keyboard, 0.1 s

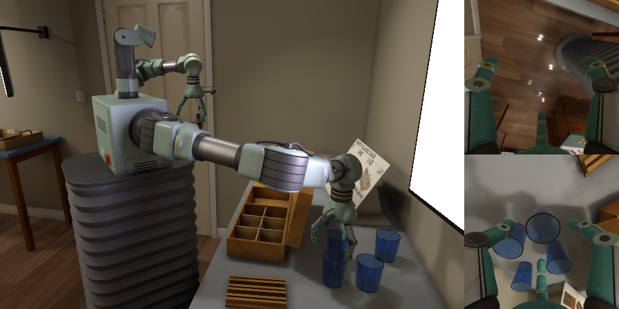R 304 536 820, 0 100 0, -29 0 96, 96, tips 0 -56 147, 48 28 146, -49 28 147. L -178 264 1471, 0 100 0, 53 0 -85, 142, tips 0 82 147, 71 -41 147, -71 -41 147. Base. Camera 670, 0 29 96, 100 1 0

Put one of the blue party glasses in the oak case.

R> f2
